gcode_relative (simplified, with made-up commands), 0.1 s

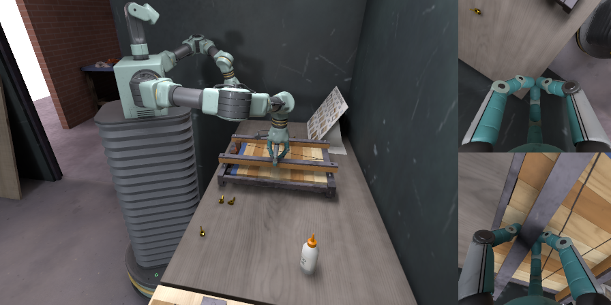R 522 -306 128, -3 0 -100, 45 89 -2, 18, tips 0 -32 147, 3 7 146, -7 8 141. L 479 211 219, 25 -1 -97, -77 -60 -19, 3, tips 0 11 144, 9 -4 144, -8 -3 144. Base. Camera 156 -1166 663, 17 86 -48, 98 -21 -3

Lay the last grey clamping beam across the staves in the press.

T1 G91 G1 X0.0 Y0.0 Z-5.3 A0.0 B0.0 C0.0 S3.3
T1 M100 (middle) -0.1 -1.0 -0.2
T2 G91 G1 X0.0 Y0.0 Z0.0 A0.0 B0.0 C0.0 S0.0
T2 M100 (thumb) 0.0 -6.1 -2.7
T2 M100 (index) -7.6 3.7 -4.4
T2 M100 (middle) 7.1 3.8 -4.2
